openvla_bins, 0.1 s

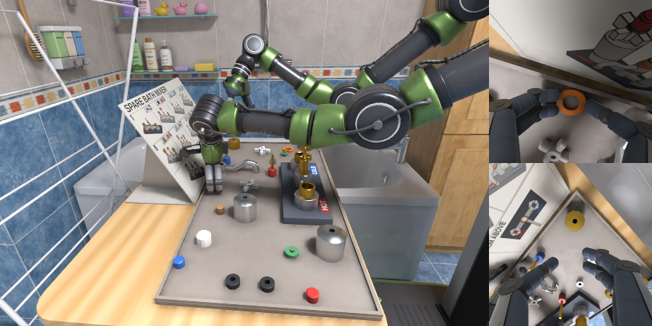R -19 -148 952, 3 90 43, 75 -30 59, 35, tips 0 -27 145, 12 26 147, -12 26 147. L -84 68 780, 2 91 41, -12 -40 91, 32, tips 0 27 130, 12 -22 131, -12 -22 131. Base. Camera 406, -3 -90 -43

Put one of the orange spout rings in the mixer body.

128 128 128 128 128 128 72 128 128 128 128 128 128 128 128 128 128 127 128 128 128 128 35 128 128 128 128 128 128 128 128 128 128 128 128
